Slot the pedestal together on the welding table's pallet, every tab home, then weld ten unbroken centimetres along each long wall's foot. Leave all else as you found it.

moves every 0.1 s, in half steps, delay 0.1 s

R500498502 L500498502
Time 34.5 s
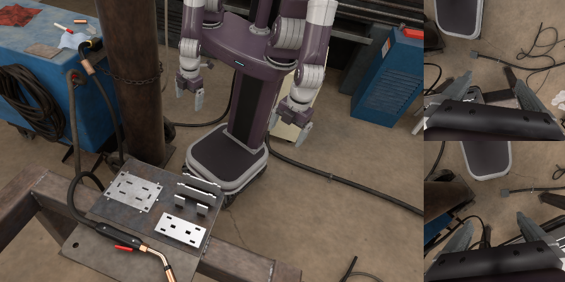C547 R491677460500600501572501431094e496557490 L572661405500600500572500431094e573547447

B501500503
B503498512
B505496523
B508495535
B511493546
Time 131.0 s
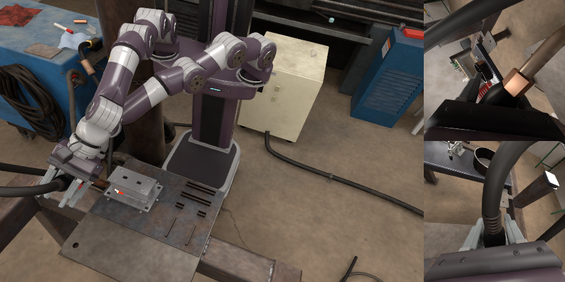C547 R417648333449566445415451520043e455601433 L411668342451551429570571503057e491622428

R495482518494500506500 L490466506511482526490
R483474541488500506500 L481464525499488516460
R470464569482502507500 L468458549488492512490
R461464589480502503500 L458460563484496511490
R457480598486506492500 L461474573488500500490e477478541
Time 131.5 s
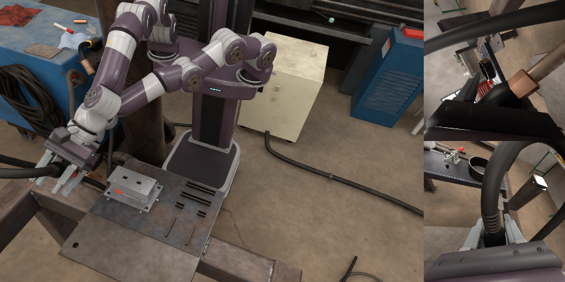C547 R412643341447558438417452526042e453590441 L405663350450544425563577503062e490625432

R455498598495512480500e476456565 L469490579494504488500e471442535
R455512594501516472500e474466553 L477502581499508480500e475438533
R459522593503516470500e485482527 L483512581501510476500e479462533
R461524591501516470500 L483514581501510476500
R465532589501516470500 L487520577501512478500
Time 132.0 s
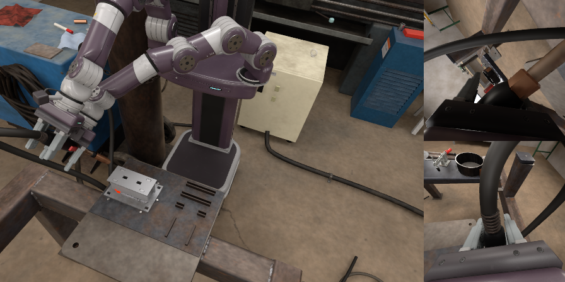C547 R400645365454565440412474539042e447578458 L398666372452549427578562490061e485615443

R470528573499522476500 L490516558501518482500
R480522553501528484500 L495510538502524490500
R491520538502532488500 L503506522502528494500
R497516532502536490500 L507504516504530496500
R503516534502536492500 L511504516504532498500
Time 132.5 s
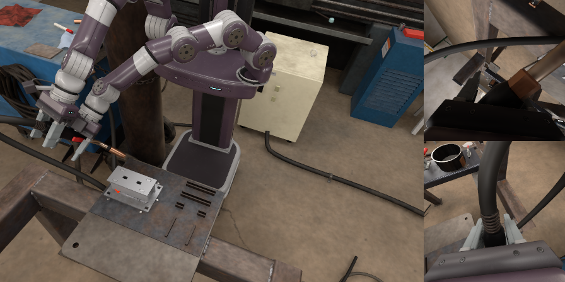C547 R393652379455573449420493560041e444574464 L398673385447557437584545470061e485609448

R507516538500536492500 L513504518504532498500
R511518542500536492500 L515506522504532496500
R516518543502536492500 L519506523504532496500
R522520545504536492500 L523506525506534496500
R528520547502536492500 L525506527504534496500
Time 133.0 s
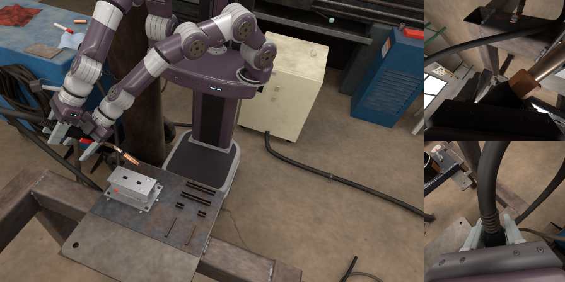C547 R394657388448578464444501583041e446577465 L403678392436563456574536443061e492605446

R532520549502534494500 L527506529504534498500
R538520551504534492500 L531508531506534498500
R540516549504532492500 L531506529506532498500
R542514545504528494500 L529504525506528498500
R535510535504522496500 L521502521506520500500
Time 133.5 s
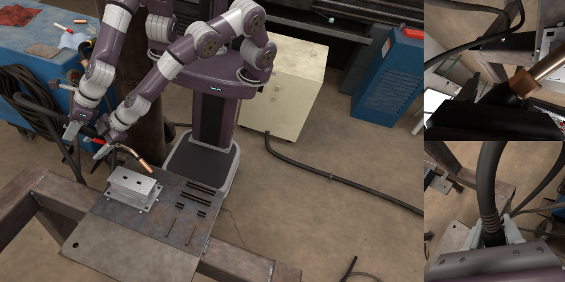C547 R401664399447582479474507596041e449578467 L414683399431569476556528422061e501603445

R529506525506514498500 L512498514506514500500
L502494508
L494492504506502504500
R508494506504500502500 L490490502
hold
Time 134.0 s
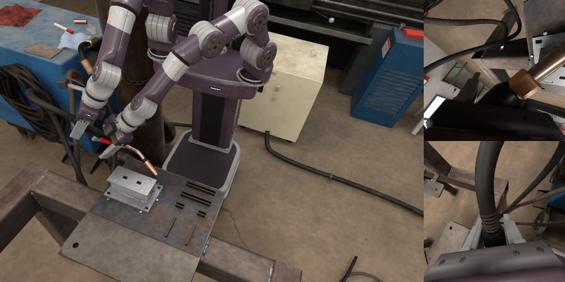C547 R405666403447583485483507598041e451578467 L418685402431571482550528418061e504602444

R510494506
hold
L490490500
R508496500 L488492494506500506500
R508500496504502504500 L488496488506502508500
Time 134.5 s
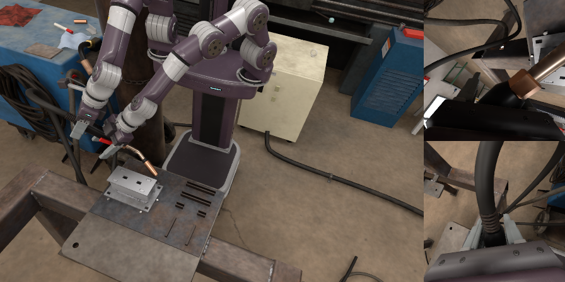C547 R405666403447583485484508598041e451578467 L418685402431570482549527417061e504602444

R510502492504502506500 L487498484504504510500
R510502492504502508500 L487498484504504510500
R510504494504502506500 L486500488506504510500e493518480
R508504496504502506500 L486500490
R508506498 L486502492506502506500
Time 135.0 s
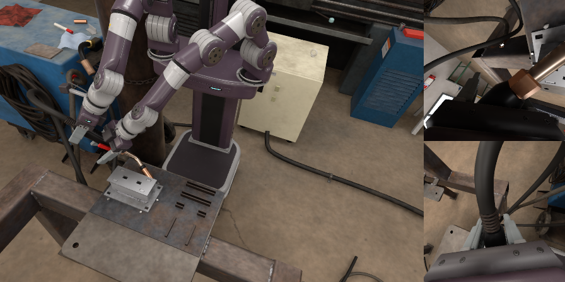C547 R404668400443581487487507599041e451581463 L417687398428567485544529415061e504607441

R508508500 L488502494504500506500
R508508502504500504500 L488502496504500506500
R508506504 L488500498
R508502504 L488496498
hold
